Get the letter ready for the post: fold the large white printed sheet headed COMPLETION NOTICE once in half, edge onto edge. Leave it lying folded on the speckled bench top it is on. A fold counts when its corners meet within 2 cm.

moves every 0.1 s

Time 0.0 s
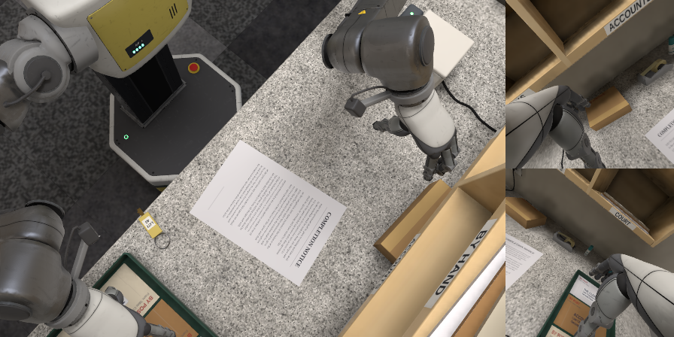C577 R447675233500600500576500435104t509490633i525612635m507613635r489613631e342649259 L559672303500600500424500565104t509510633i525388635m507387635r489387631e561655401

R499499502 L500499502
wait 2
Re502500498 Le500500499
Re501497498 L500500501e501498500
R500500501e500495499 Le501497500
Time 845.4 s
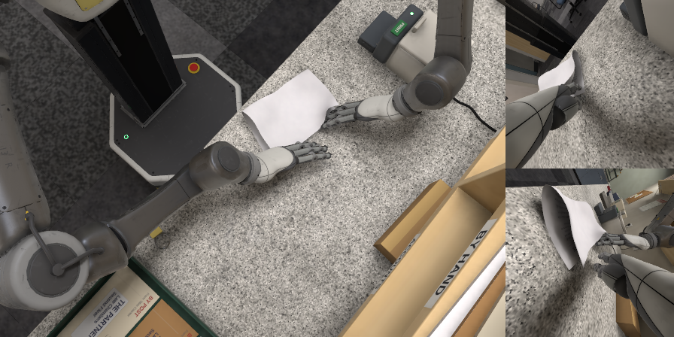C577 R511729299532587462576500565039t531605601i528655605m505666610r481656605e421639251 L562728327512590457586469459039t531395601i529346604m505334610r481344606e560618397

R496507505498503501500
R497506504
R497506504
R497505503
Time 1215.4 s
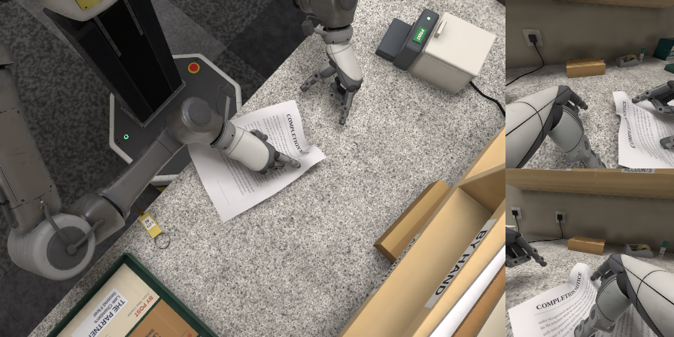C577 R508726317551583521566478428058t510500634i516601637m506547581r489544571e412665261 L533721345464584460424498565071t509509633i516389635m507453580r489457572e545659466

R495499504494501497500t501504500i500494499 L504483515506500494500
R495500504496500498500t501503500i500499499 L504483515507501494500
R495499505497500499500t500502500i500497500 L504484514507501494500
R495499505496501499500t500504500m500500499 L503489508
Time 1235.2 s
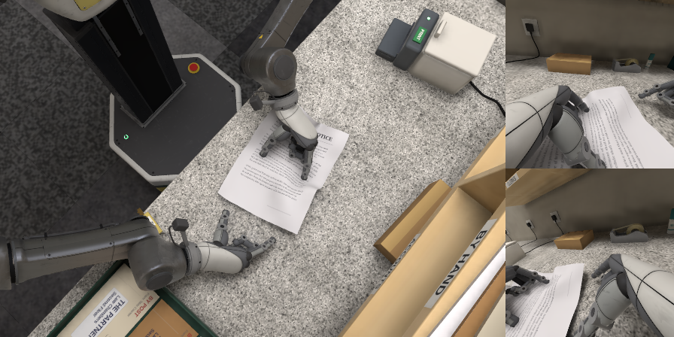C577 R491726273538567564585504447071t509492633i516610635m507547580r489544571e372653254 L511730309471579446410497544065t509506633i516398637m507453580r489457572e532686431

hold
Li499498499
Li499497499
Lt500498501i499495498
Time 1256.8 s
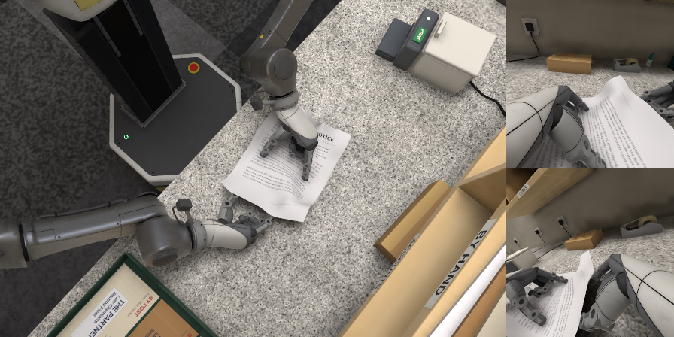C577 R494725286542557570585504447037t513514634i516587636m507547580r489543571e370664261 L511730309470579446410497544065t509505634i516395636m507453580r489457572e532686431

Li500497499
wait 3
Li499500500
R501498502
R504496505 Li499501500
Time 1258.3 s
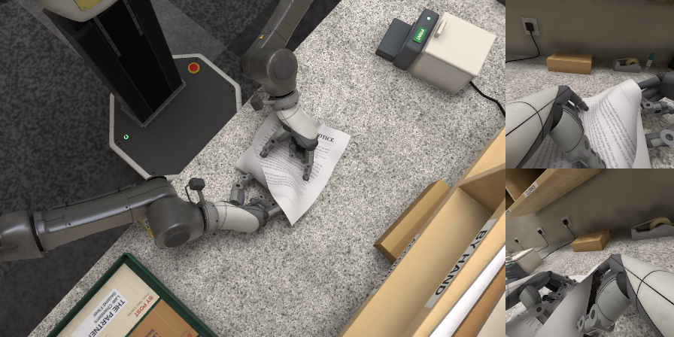C577 R500720295541559570585504447045t512509634i516593636m507547580r489543571e373669263 L511730309471579446410497544065t509506634i516395636m507453580r489457572e532686431

R509498514496500502500t499493500i500506500
R510499513496500502500t499493500i500505500
R508499511496500502500t499494500 Li499503500
R505499507
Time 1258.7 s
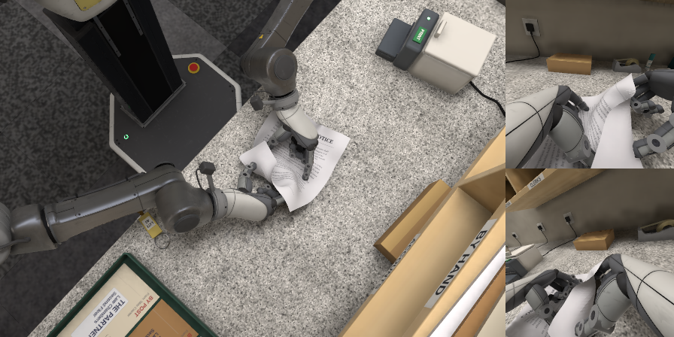C577 R504720300539563567584504446055t511502634i516598636m507547580r489543571e377672265 L511730309471579446410497544065t509505634i517396636m507453580r489457572e532686431

Rt500499500
Rt500506500i500496500m500500499 Li499503501
Rt501512501i501492501m500500497r500500497 Li499504501
Rt501515501i501489501m500500496 Li499505501
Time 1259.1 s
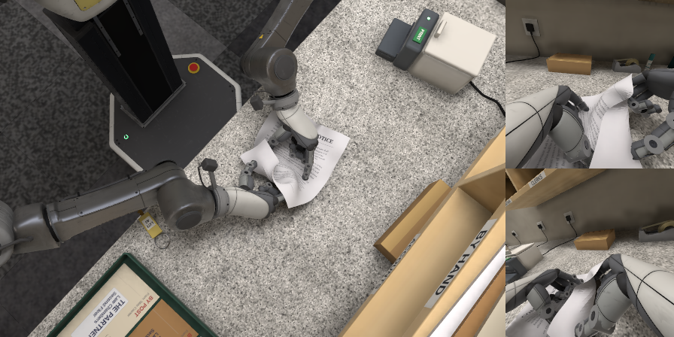C577 R504720301539564566584504447053t511501634i516594636m507547579r489543570e378673265 L512730309471579446410497544064t510505634i516397636m507453580r489457572e532686431

Rt501513501r500500497
Rt500501500i499508499m500500503r500500502 Li500504501
Rt499497500i499511499r500500503
hold
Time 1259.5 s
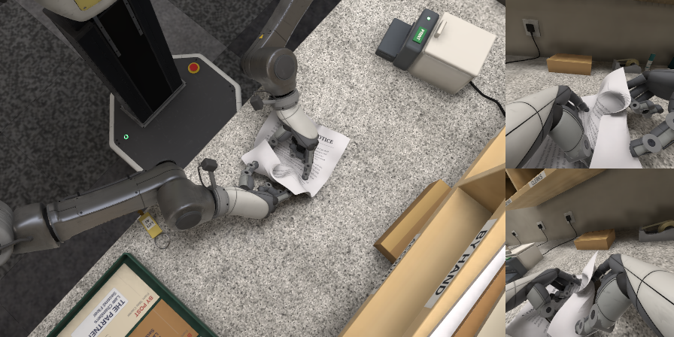C577 R504720301539564566585504447050t511504634i516594636m507547579r489543570e378673265 L512730309471579446410498544062t510504634i516398637m507453580r489457572e532686432

Rt500499500
R500500501500500500500 Li499503500
Rt500502500 Li499502500
hold
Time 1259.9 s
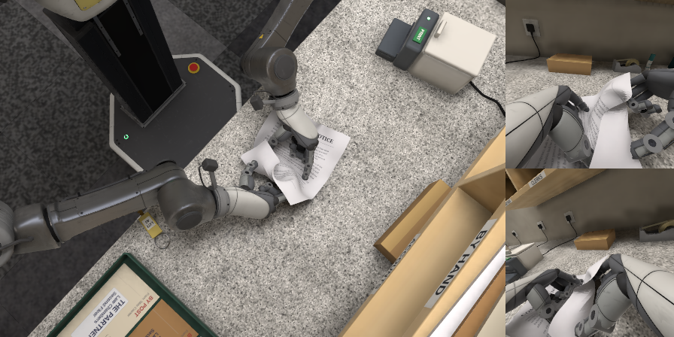C577 R504720301538564566585504447055t511501634i516598636m507547580r489543571e378672265 L512730309471579446410497544063t510504634i517398637m507453580r489457572e532686431

hold
Rt500503500
hold
hold
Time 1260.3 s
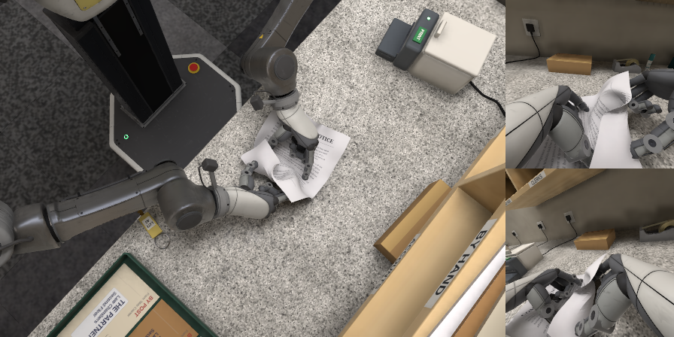C577 R504720301538564566585504447055t511502634i516598636m507547580r489543571e378672265 L512730309471579446410497544063t510504634i517398637m507453580r489457572e532686431

hold
Rt500503500
hold
Rt501504500
hold
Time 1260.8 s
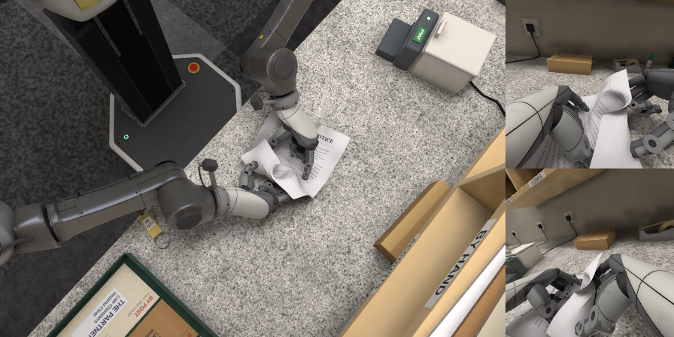C577 R504720301539564566585504447054t511503633i516598636m507547580r489543571e378672265 L512730309471579446410497544063t510504634i517398637m507453580r489457572e532686431

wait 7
Lm500499500
hold
Rt500504501
hold
hold
R500499501 Lm500501500
hold
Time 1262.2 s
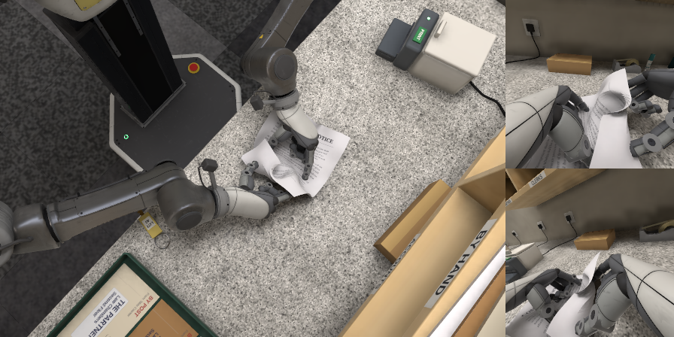C577 R504720301538564566585504447053t511503634i516598636m507547580r489543571e378672265 L512730309471579446410497544063t510504634i516398637m507452580r489457572e532686431

hold
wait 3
R496497497501500499500i500498500
R493495493502500498500t501505500i500495500
R491494491503500498500t501508500i500492500
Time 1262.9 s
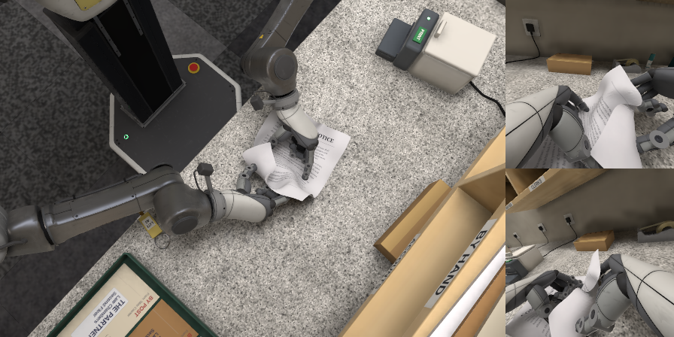C577 R503719299539562567585504447048t511507634i516595636m507547580r489543571e376671264 L512730309471579446410497544063t510505634i516397637m507453580r489457572e532686431

R491494491504500498500t501508500i500496500
R492494491503500498500t500503500i500496500
R493494491502500498500t500503500i500496500
R493494492502500499500t500501500i500497500
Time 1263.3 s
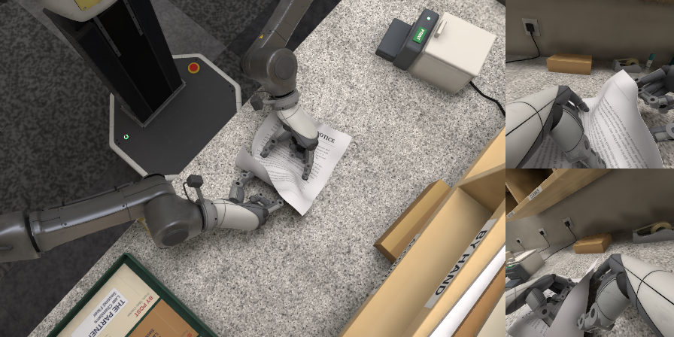C577 R499716295541559570585504447039t512513634i516589636m507547580r489543571e372667262 L512730309471579446410497544064t509505634i516397637m507453580r489457572e532686431

R494494494502500499500t500506500i500494500m500500498r500500498
R496496497t500511499i501490499m500500496r500500497
Rt500511499i501489499r500500497
Rt501509499i501492499m500500497r500500497
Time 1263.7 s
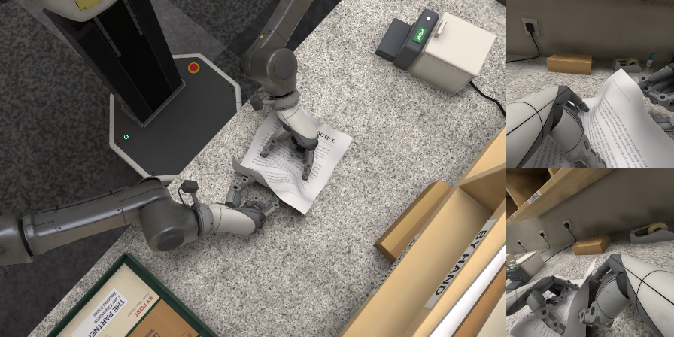C577 R498715293541557571585504447023t514523634i517578635m507547576r489544568e371665261 L512730309471579446410497544064t509505634i516397637m507453580r489457572e532686431

Rt500505500m500500497r500500497
Rt500502500i500498500m500500497r500500497
Rt500501500m500500497r500501497
Rt500501500i500498500m500501498
Rr500501500
Rm500500501r500500501
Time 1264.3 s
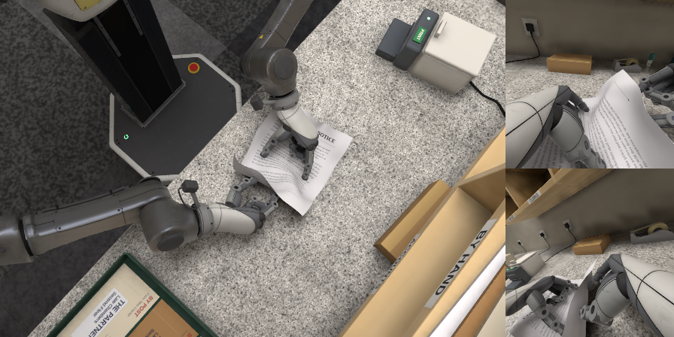C577 R498715293541557571585504447018t515527634i517574634m507548572r489545564e371665261 L512730309471579446410497544064t509505634i516397637m507453580r489457572e532686431

Rt499495501i499506501m500500507r500499506
Rt499491500i499510501r500499506
Rt498489500i499512501m500500506r500499505
Rt499491500
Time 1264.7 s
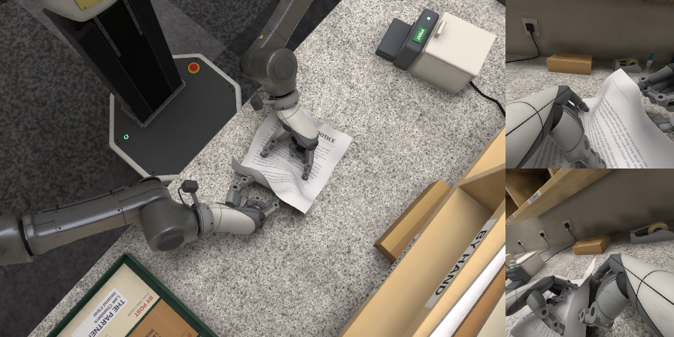C577 R498715293541557571585504447030t513519634i516583636m507547579r489543570e371665261 L512730309471579446410497544064t509505634i516397637m507453580r489457572e532686431

Rt499495500i500504500 Li500503500
hold
hold
Li500503501
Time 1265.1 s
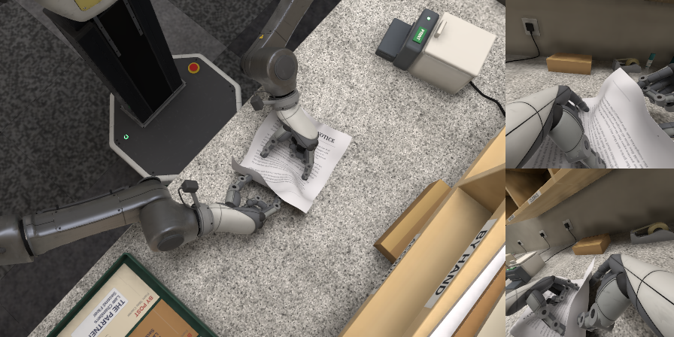C577 R498715293541557571585504447037t513514634i516587636m507547580r489543571e371665261 L512730309471579446410497544064t509505634i517398636m507453580r489457572e532686431

hold
Li499504501
Li499504501
hold
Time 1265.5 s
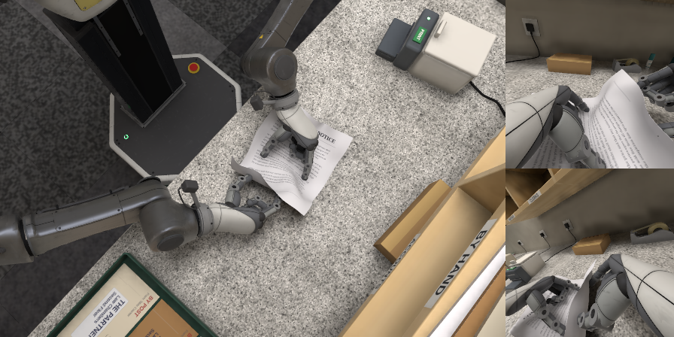C577 R498715293541557571585504447037t513514634i516587636m507547580r489543571e371665261 L512730309471579446410497544063t509505634i517398637m507453580r489457572e532686431

hold
Li499503500
Li499502500
Li499501500
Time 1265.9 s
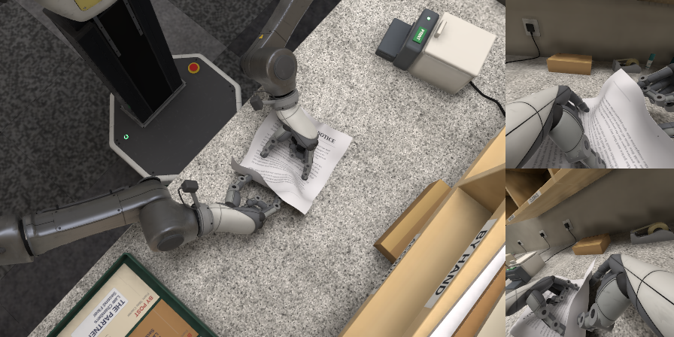C577 R498715293541557571585504447037t513514634i516587636m507547580r489543571e371665261 L512730309471579446410497544064t509505634i517398637m507453580r489457572e532686431

hold
hold
Li499501500
hold
Li499500500
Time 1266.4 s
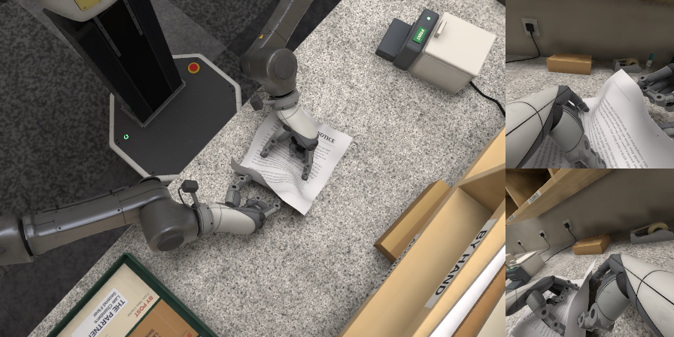C577 R498715293541557571585504447037t513514634i516587636m507547580r489543571e371665261 L511730309471579446410497544063t509505634i517398637m507453580r489457572e532686431

hold
hold
hold
Li499499499
hold
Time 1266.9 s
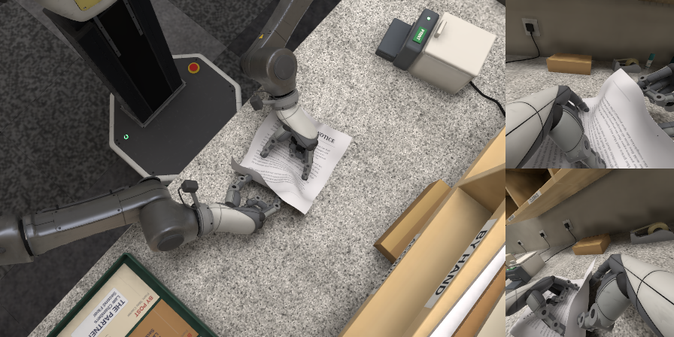C577 R498715293541557571585504447037t513514634i516587636m507547580r489543571e371665261 L511730309471579446410497544064t509505634i516397636m507453580r489457572e532686431

Li499498499
hold
Li499500500
Li500501501
Li500502501
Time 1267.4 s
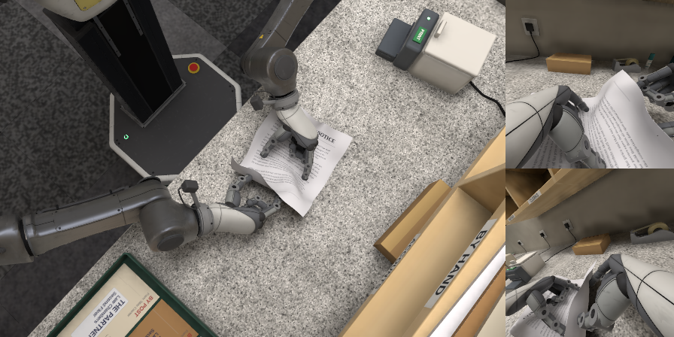C577 R498715293541557571585504447037t513514634i516587636m507547580r489543571e371665261 L511730309471579446410497544063t510505634i517397637m507453580r489457572e532686431

L500501501t501497501i500504501
L500497502
L500494503i499502500
Lt500500501i499498500
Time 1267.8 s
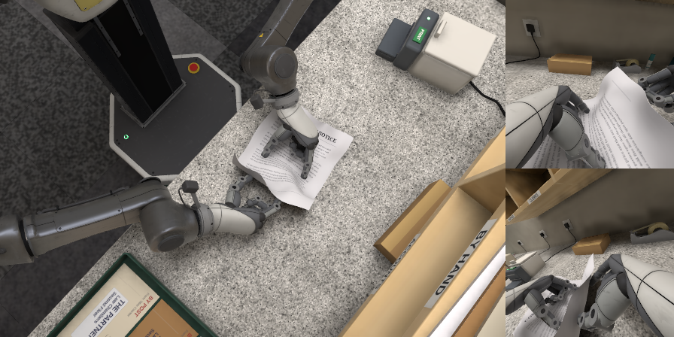C577 R498715293541557571585504447037t513514634i516587636m507547580r489543571e371665261 L512729310471579446410497544059t510502635i516400637m507453580r489457572e532685432

R499499501 Lt500503500i500493499
L499499501
R500499501 L500499501t500502499
Li500498499
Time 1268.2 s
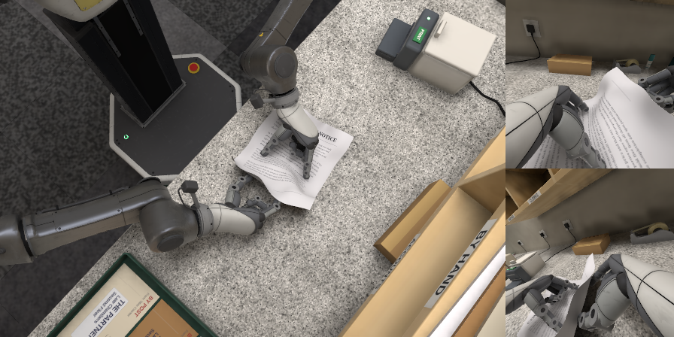C577 R498715293541557571585504447037t513514634i516587636m507547580r489543571e371664261 L512729310471579446410497544065t509505634i516395636m507453580r489457572e532685432

hold
L500494503
L500489504
L501486506
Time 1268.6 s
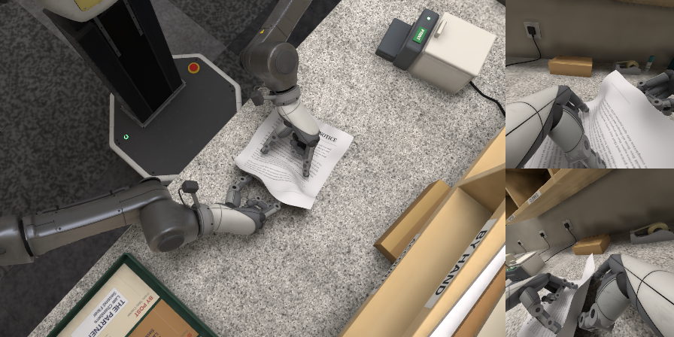C577 R498715293541557571585504447037t513514634i516587636m507547580r489543571e371664260 L512726311471579446410497544064t509506634i516397637m507453580r489457572e533685432

L503485507
L505481510
L507478513501500499500e514486507
L509476517e517482509
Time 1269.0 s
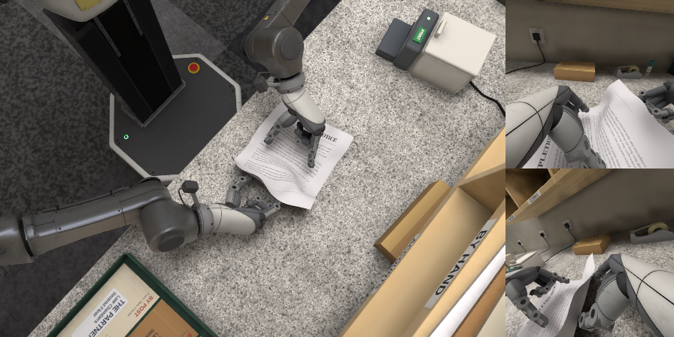C577 R498715293541557571585504447037t513514634i516587636m507547580r489543571e371664260 L514718315472580446410498544064t509506634i516397637m507453580r489457572e537681435

L511477520502500499500
L511482522
L512488523502500499500
L514495526
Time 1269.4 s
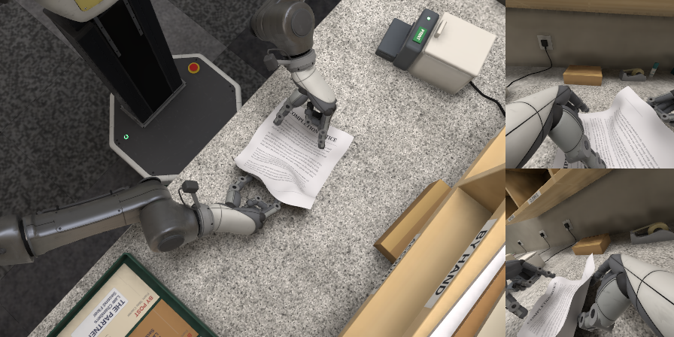C577 R498715293541557571585504447037t513514634i516587636m507547580r489543571e371665260 L519711324473581448410497544064t509506634i516397637m507453580r489457572e542674443

L515499528501500499500e507483527
L514500526502500499500
L512501522502500499500
L508505515
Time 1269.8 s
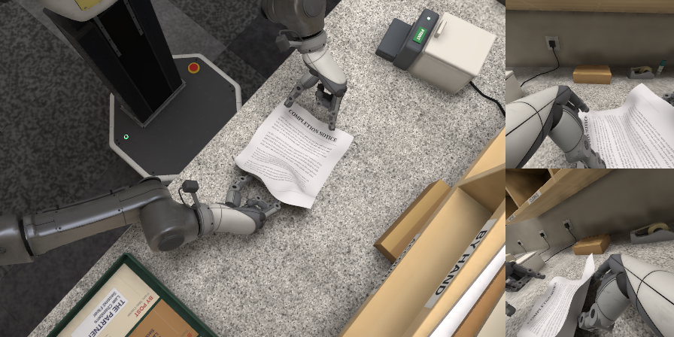C577 R498715293541557571585504447037t513514634i516587636m507547580r489543571e371664260 L525712335474583450410497544064t509506634i516397637m507453580r489457572e544668454

L504509508
L502514504
L500519503
L500522503
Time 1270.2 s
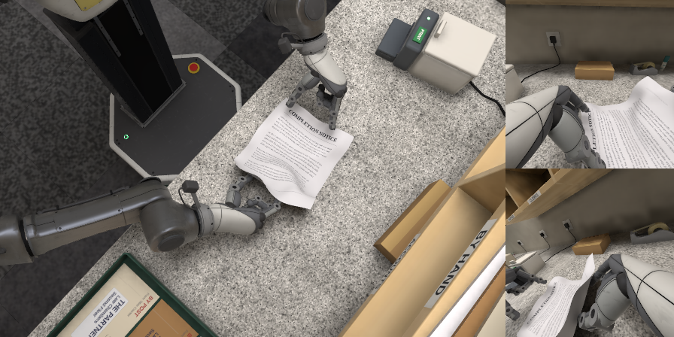C577 R498715293541557571585504447037t513514634i516587636m507547580r489543571e371664260 L526719336473583450410497544064t509506634i516397637m507453580r489457572e541670457

L500521503e494507501
L501518503
L501514503
L500512502
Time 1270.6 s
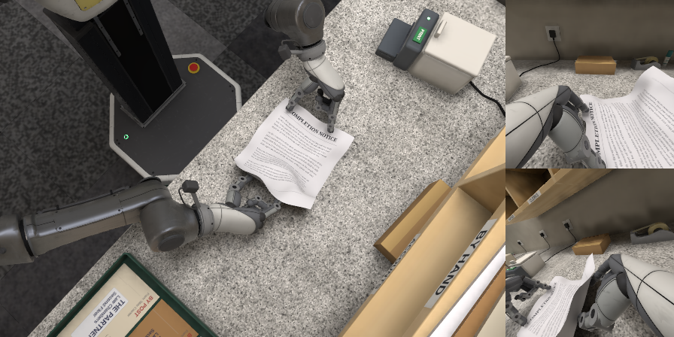C577 R498715293541557571585504447037t513514634i516587636m507547580r489543571e371664260 L527726337473583450410497544064t509506634i516397637m507453580r489457572e539673458

L500511502
L500509502t500499500i500494498
L500507502t500496501i500497499m500500498r500500498
L500504502t500496501m500500497r500500497
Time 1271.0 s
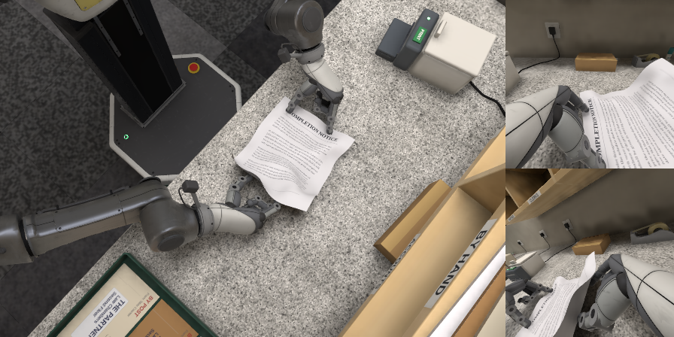C577 R498715293541557571585504447037t513514634i516587636m507547580r489543571e371664260 L527730337473583450410497544063t510504634i516397637m507453579r489457570e537675458

Lm500500497r500500497
Lt500497500m500500497r500499497
Lt500498500
hold
Lt500497501m500500499
R500499502
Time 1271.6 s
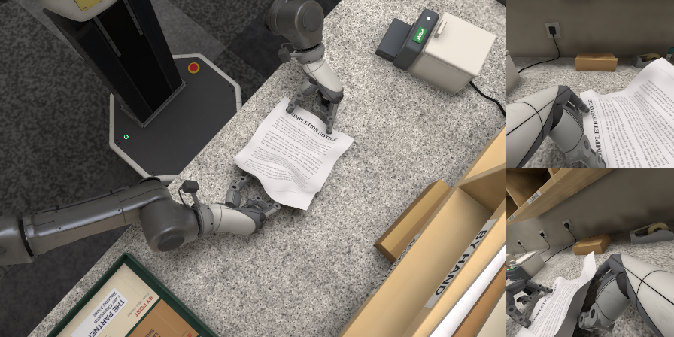C577 R498715293541557571585504447037t513514634i516587636m507547580r489543571e371664260 L527730337473583450410497544062t510504634i517398637m507453575r489456567e537675459

R501495504499500500500t500499500i500501500
R503491508498500501500 Lt500497500
R505489511497500502500 Lt500497500
R507488512497500502500 Lt500497500
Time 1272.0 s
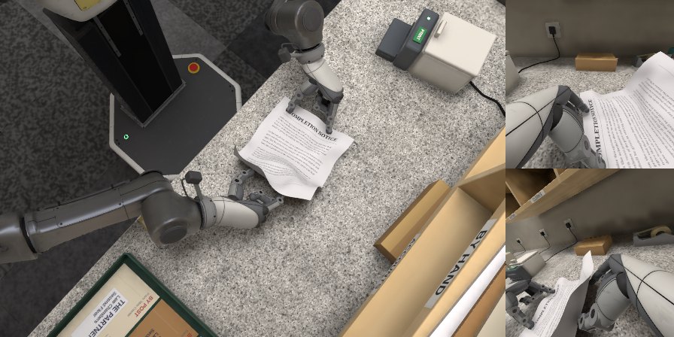C577 R500712296540560569585504447039t512513634i516588636m507547580r489543571e372665261 L527730337473583450410497544062t510504634i517398637m507453575r489456567e537675459

R508488513496500502500
R509489514494500503500 Lt500497501
R510489516494500503500
R511490518493500503500
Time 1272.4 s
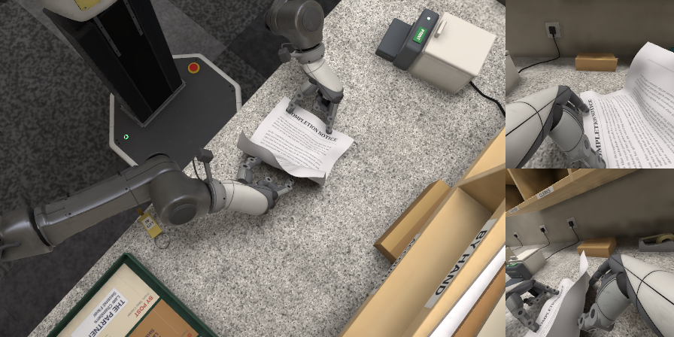C577 R503708301538566565585503447039t512513634i516588636m507547580r489543571e377667261 L527730337473583450410497544062t510504634i517398637m507453575r489456567e537675459

R511493518492500504500 Lt500497500
R511495519492500505500 Lt500497500
R511497519492500505500 Lt500497500
R511498519492500505500e529503501
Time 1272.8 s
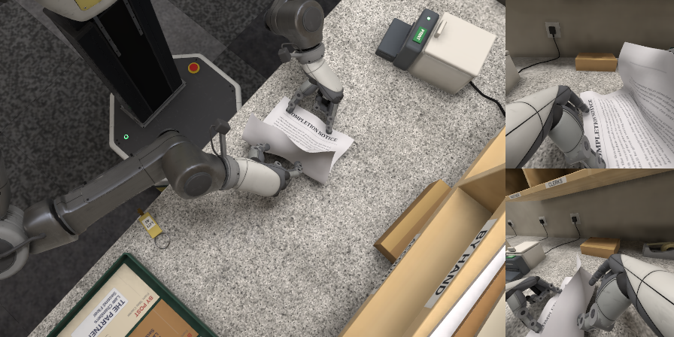C577 R508707309533576556584502446039t512513634i516588636m507547580r489543571e386670262 L527730337473583450410497544062t510504634i517398637m507453575r489456567e537675459

R511499518492500505500e529503501 L500501501t500497501
R511501517492500504500e529504503
R510505516492500504500
R509506515493500504500 Lt500497500
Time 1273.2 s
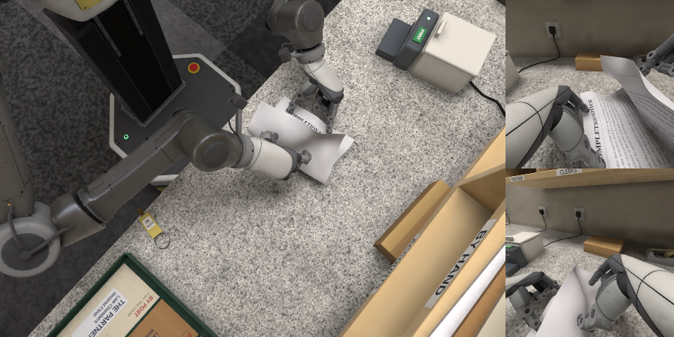C577 R513708316528584546584502446039t512513634i516588636m507547580r489543571e398672264 L527730337473583450410497544062t510504634i517398637m507453575r489456567e537675459

R505505510495500503500 Lt500497500
Lt500497500
R499500501
Lt500497501
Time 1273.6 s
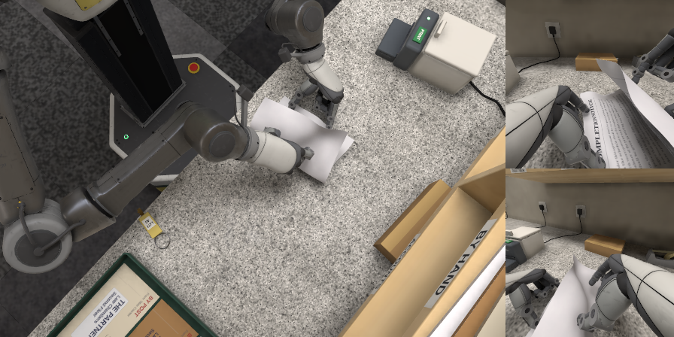C577 R514709317527586544584501446039t512513634i516588636m507547580r489543571e402673265 L527730337473583450410497544061t510503634i517398637m507453575r489456567e537675459

hold
hold
hold
R499500500
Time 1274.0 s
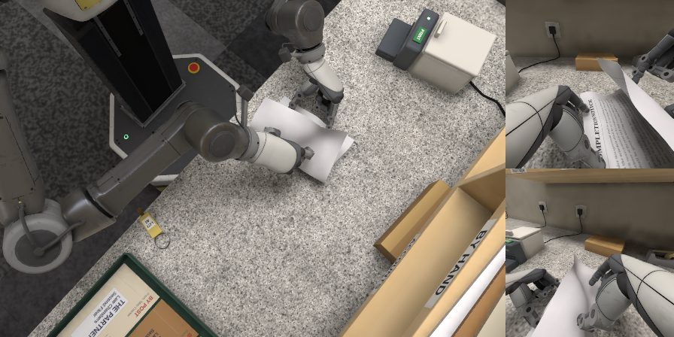C577 R514710317527586544584502446039t512513634i516588636m507547580r489543571e402673265 L527730337473582450410497544061t510503634i517398637m507453575r489456567e537675459

hold
hold
hold
R502503505499500501500t499496500i500504500 L500501501500500499500
R506506509497500501500t500498500i500503500
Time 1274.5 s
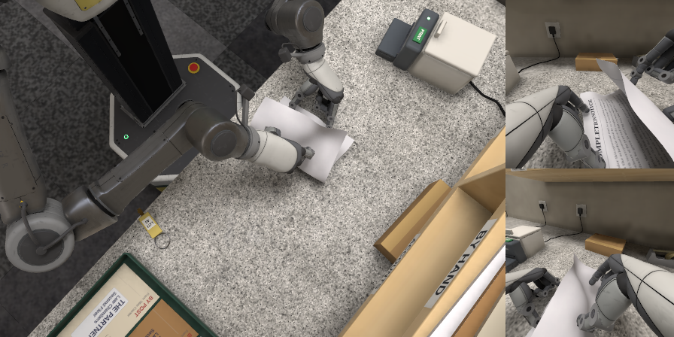C577 R514711318526587543584502446042t512511634i516590636m507547580r489543571e402674265 L527730337473583450410497544061t510503634i517398637m507453575r489456567e537675459

R508507511497500502500t499495500i500505500
R508508511497500502500t499496500i500505500
R507508510497500502500
R506509510497500501500
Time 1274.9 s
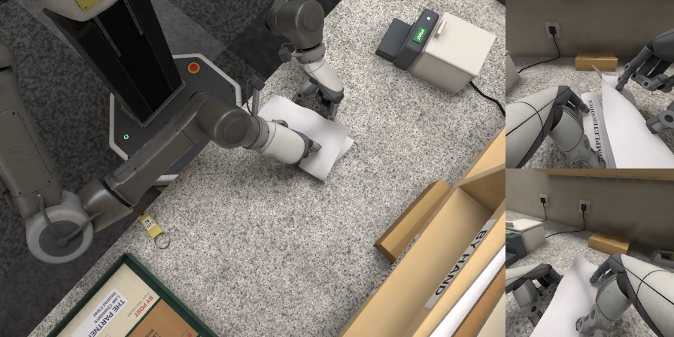C577 R518714322523589539584502446048t511507634i516596636m507547580r489543571e409677269 L527730337473583450410497544061t510503634i517398637m507453575r489456567e537675459

R506510509497500501500t500499500
R505510508497500502500
R503506505t500505500i500495500m500500499 L500498502499500500500
Rt500510500i500491500m500500496r500500497 L502494505498500500500i500496499
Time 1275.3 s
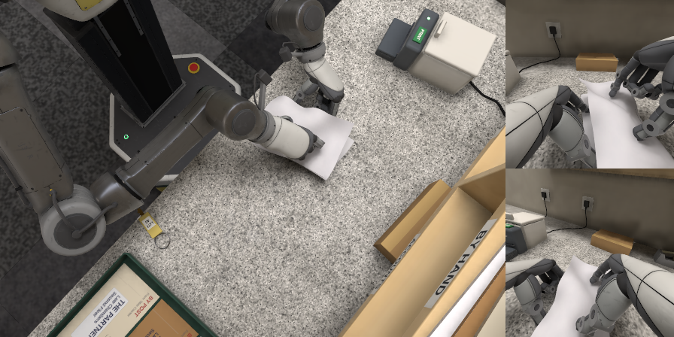C577 R520718325522591536584502446047t512507634i516595636m507547580r489543571e413679272 L527730338473582450410497544060t510502635i517398637m507453575r489456567e537675459

R499500500t501512500i501489500 L504490508498501500500
Rt500508500m500500497r500500497 L505488512498501500500e506486513
Rt499496500i500504500m500500503r500500503 L509486518e507481518
R499500501t498490500i499510500 L512485523e506477522
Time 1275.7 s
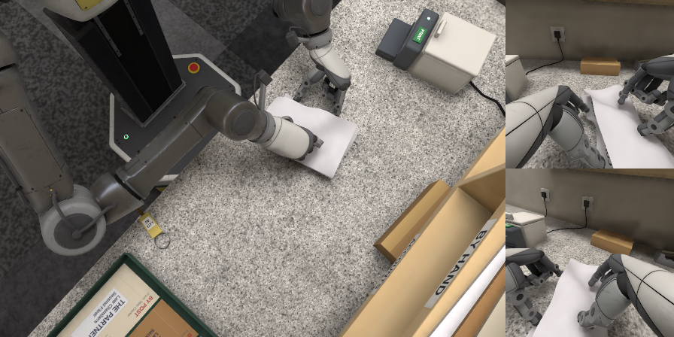C577 R520718325522591536584502446037t513515634i517588636m507547578r489543570e413679272 L531724344473581448410498544059t510501635i517397637m507453575r489456567e539669465

R500504503499500500500t498489500i499510500 L513483525t499506499i499494498m500500505r500501505e506475523
R501508504498500500500e506501502 L512481523
R501509504498500501500e506501503 L508477517502500500500
R501508503498500501500e506502505 L505475510503500499500i500495499
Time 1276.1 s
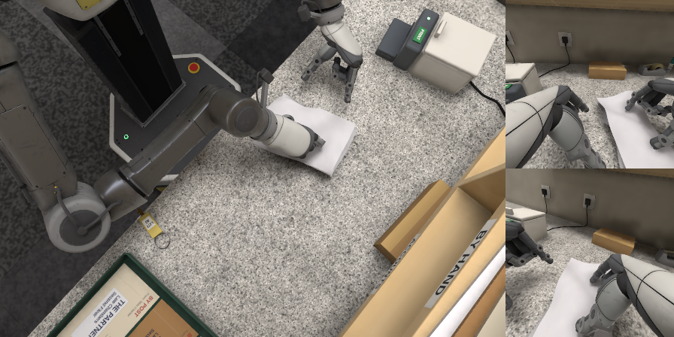C577 R521721327521592534584501446049t511506634i516596636m507547580r489543571e414679273 L535716353473582449410497544066t509507634i516396637m507453580r489457572e541658474

R500510503 L502483505
R500510502499500501500 L499493501501500499500
R500508502498500501500
R500507502
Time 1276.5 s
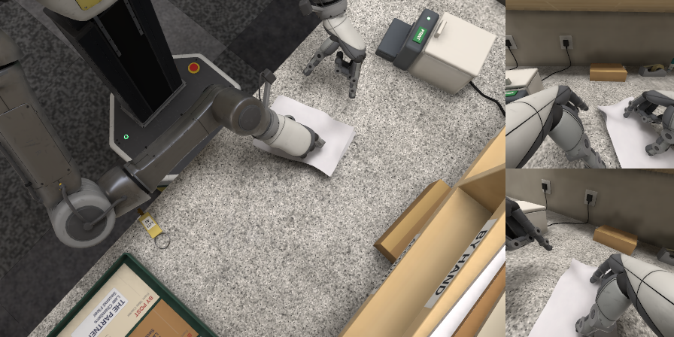C577 R521726327519593532584501446050t511506634i516596636m507547580r489543571e415681276 L536713353474583451410498544068t509507634i516393636m507453580r489457572e543654475

hold
R499501500
R499500500 L499499500
hold
hold
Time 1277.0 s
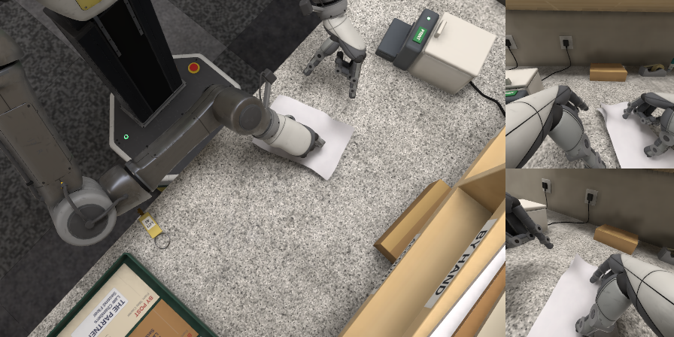C577 R521727328519593532584501446050t511506634i516596636m507547580r489543571e415682276 L536713353474583451410498544068t509507634i516393636m507453580r489457572e543654475

hold
hold
Ri501499500
Ri501499499
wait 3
R498495499i499500501
